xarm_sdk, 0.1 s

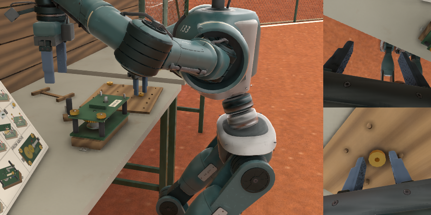R 308 -417 34, 0 -1 -100, 59 81 -1, 42. L 417 322 317, 0 0 -100, 0 -100 0, 80. Base. Camera 120 1163 559, 6 -93 -35, -100 -7 2
right.set_servo_cartesian([307.6, -417.2, 33.8, -179.5, 0.2, 143.7])
right.set_gripper_position(323)
left.set_servo_cartesian([416.5, 322.0, 316.9, 179.9, 0.2, 0.1])
left.set_gripper_position(618)
base.move(0.0, 0.0, 0.0)

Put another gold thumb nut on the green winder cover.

right.set_servo_cartesian([308.0, -417.1, 27.2, -179.6, 0.2, 143.7])
base.move(-0.1, -0.1, 0.0)
